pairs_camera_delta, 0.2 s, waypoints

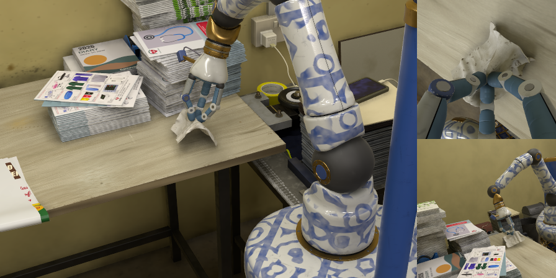R -28 -54 1612, -29 92 28, 88 14 44, 2, tips 0 -8 147, 8 5 146, -7 5 146. Camera 1648, -4 -84 -54

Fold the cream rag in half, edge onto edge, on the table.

position x=-9 y=-4 z=-8 rotation rx=-4.6 ry=-5.7 rz=+6.4 grip=-2 thumb thumb_x=+0 thumb_y=+8 thumb_z=-4 index index_x=-4 index_y=-3 index_z=-2 middle middle_x=+3 middle_y=-3 middle_z=-2
